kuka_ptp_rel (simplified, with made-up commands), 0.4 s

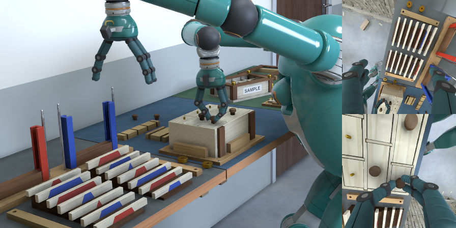R joints 117 33 -70 106 97 -92 -55, 380 57 130, -3 3 -100, -90 43 4, 10, tips 0 -14 145, 12 12 147, -12 14 147. L joints 136 61 -91 39 -75 110 -16, 620 364 328, -1 0 -100, 91 -41 -1, 126, tips 0 75 145, 12 -74 147, -12 -74 147. Torso joints 392. Base. Camera 517 1694 598, -1 -96 -27, -100 2 -5

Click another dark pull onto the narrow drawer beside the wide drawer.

R: PTP_REL {A1 -0.42, A2 -0.12, A3 -0.32, A4 0.07, A5 -0.52, A6 0.29, A7 0.00}
R: GRIP(0.0)
R: SET_thumb({thumb_x 0.0, thumb_y 12.2, thumb_z -8.0})
R: SET_index({index_x 0.0, index_y -10.9, index_z -6.7})
R: SET_middle({middle_x 0.0, middle_y -11.9, middle_z -6.7})
